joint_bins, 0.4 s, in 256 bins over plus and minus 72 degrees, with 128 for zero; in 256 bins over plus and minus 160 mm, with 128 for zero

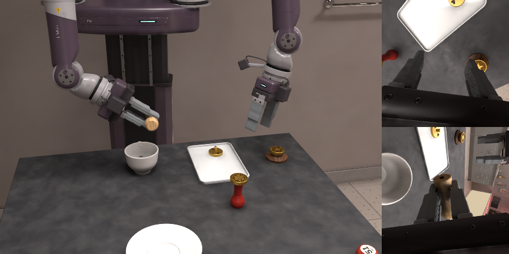R joints -15 60 26 84 -84 -56 92, 422 97 152, -3 84 -54, -19 53 83, 21. L joints 38 58 6 104 42 22 -28, 385 371 126, 9 -25 -96, -77 60 -23, 68. Torso joints 906. Camera 1384 197 610, -90 0 -44, 0 100 0

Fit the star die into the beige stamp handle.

136 130 127 129 118 126 133 0 130 140 122 128 80 111 197 185 128
